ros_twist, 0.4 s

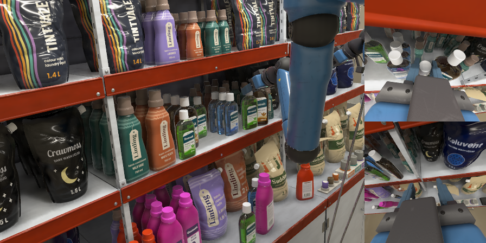R 546 -209 569, 72 35 -60, 44 -90 0, 57. L 576 130 526, 86 21 -46, 23 -97 0, 31. Base. Camera -627 782 810, 92 -27 -28, -31 -95 -8

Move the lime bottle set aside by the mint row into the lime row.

right_twist: {linear: {x: 0.000, y: 0.000, z: 0.000}, angular: {x: 0.00, y: 0.00, z: 0.00}}
right_gripper: {position: 0.057}
left_twist: {linear: {x: -0.059, y: 0.058, z: 0.027}, angular: {x: -0.02, y: 0.03, z: 0.18}}
left_gripper: {position: 0.021}
cmd_vel: {linear: {x: 0.000, y: 0.000}, angular: {z: 0.000}}
